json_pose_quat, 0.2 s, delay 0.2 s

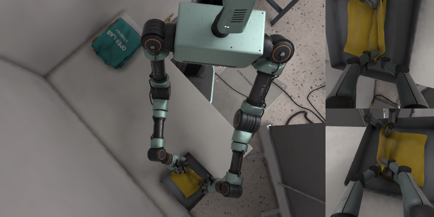R 605 -22 39, 27 70 -66, 90 -44 -9, 0, tips 0 0 145, 12 9 150, -12 14 143. L 676 83 42, 10 -36 -93, -74 60 -31, 0, tips 0 0 145, 12 -11 149, -12 -14 142. Base. Camera 434 -174 1322, -10 -1 -99, -12 99 0
{"right": {"position": [0.605, -0.022, 0.039], "rotation": [0.253, -0.782, -0.467, -0.325], "gripper": 0.000, "thumb": [0.000, 0.000, 0.145], "index": [0.012, 0.009, 0.150], "middle": [-0.012, 0.014, 0.143]}, "left": {"position": [0.676, 0.083, 0.042], "rotation": [0.028, 0.409, -0.893, 0.188], "gripper": 0.000, "thumb": [0.000, 0.000, 0.145], "index": [0.012, -0.011, 0.149], "middle": [-0.012, -0.014, 0.142]}, "base": [0.000, 0.000, 0.000]}

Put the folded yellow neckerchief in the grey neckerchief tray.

{"right": {"position": [0.612, -0.029, 0.040], "rotation": [0.224, -0.784, -0.471, -0.336], "thumb": [0.000, 0.026, 0.126], "index": [0.012, -0.023, 0.132], "middle": [-0.012, 0.006, 0.139]}, "left": {"position": [0.681, 0.080, 0.041], "rotation": [0.024, 0.406, -0.891, 0.201], "thumb": [0.000, -0.027, 0.126], "index": [0.012, 0.020, 0.132], "middle": [-0.012, -0.009, 0.140]}, "base": [0.000, 0.000, 0.001]}
